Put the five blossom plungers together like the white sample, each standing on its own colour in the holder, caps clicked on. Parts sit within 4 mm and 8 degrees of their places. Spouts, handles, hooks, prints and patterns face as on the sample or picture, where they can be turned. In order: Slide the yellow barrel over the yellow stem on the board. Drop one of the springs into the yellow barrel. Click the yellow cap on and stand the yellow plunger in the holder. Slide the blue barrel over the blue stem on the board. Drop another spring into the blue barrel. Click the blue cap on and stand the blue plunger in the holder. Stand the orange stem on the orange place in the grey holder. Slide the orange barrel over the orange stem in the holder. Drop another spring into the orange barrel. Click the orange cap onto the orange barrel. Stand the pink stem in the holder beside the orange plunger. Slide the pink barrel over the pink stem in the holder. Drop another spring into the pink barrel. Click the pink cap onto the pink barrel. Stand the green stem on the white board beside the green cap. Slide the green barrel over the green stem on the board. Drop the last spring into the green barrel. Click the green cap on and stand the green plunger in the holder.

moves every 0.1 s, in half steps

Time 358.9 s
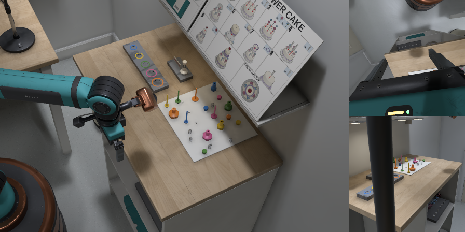C553 R463794446500600500452500588110

R497498500500500500460
R507502507500500500460
R523512517500500500460
R545526534500500500460
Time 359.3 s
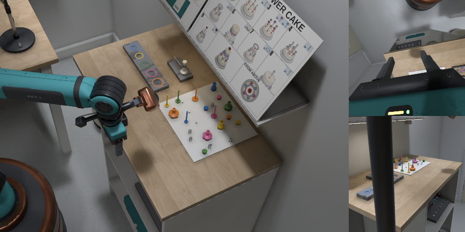C553 R465795447500600500452500588059

R568540551500500500460
R585552562499500499480
R595560572
R599562576501500496500
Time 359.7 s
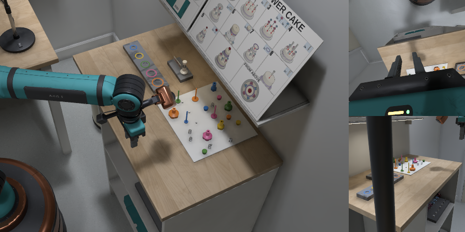C553 R479804457500600499452500588029

R602560579
R605560579506500491500
R606558580507500490500
R608558579510500484500
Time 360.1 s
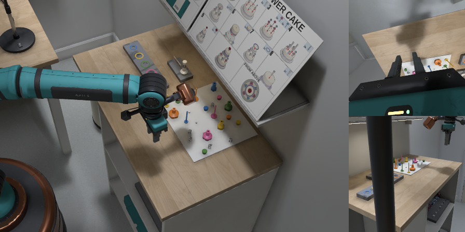C553 R496814469503600502452500588029

R609556577510500482500
R612554577511500477500
R614550579513500476500
R616548579514500474500
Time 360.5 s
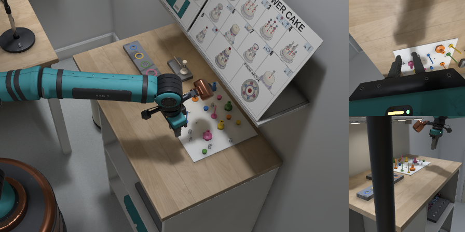C553 R515823482514599508452500588029

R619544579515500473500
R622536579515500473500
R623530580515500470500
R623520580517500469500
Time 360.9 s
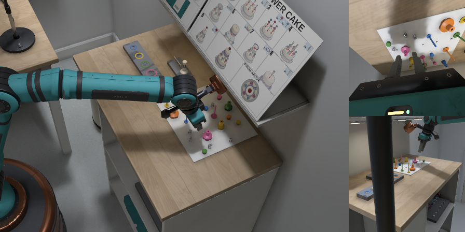C553 R535829495528595516452500588029

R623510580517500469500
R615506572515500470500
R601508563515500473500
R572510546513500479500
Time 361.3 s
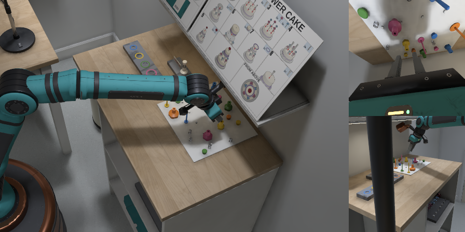C553 R553832506542588523452500588029

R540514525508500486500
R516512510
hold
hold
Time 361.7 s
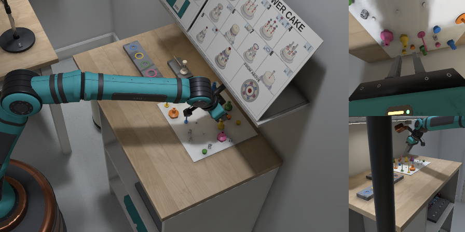C553 R557834508546585526452500588029

hold
hold
R497500500
R500514500
R501530499500500497500
